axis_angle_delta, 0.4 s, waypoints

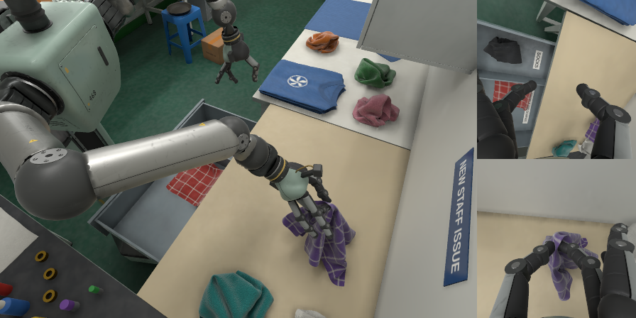R 792 -265 1013, 79 -14 -60, -18 -98 0, 0, tips 0 -10 146, 23 84 143, 0 6 148, -23 77 145. L 538 222 1002, 25 -4 -97, 95 -17 25, 59, tips 0 39 145, 23 -103 129, 0 -37 147, -23 -103 129. Base. Camera 643 -565 1592, -11 58 -81, 99 13 -4

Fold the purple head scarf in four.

right position: -2.2 2.6 5.8; rotation: -0.13 -0.70 0.70 4.1; thumb: 0.0 2.7 -1.6; index: 0.0 0.5 -0.3; middle: 0.0 -4.0 -2.8; ring: 0.0 0.0 0.0
left position: 0.0 0.0 0.0; gripper: 6.0; thumb: 0.0 0.0 0.0; index: 0.0 0.0 0.0; middle: 0.0 0.0 0.0; ring: 0.0 0.0 0.0
base: 0.0 0.0 0.0
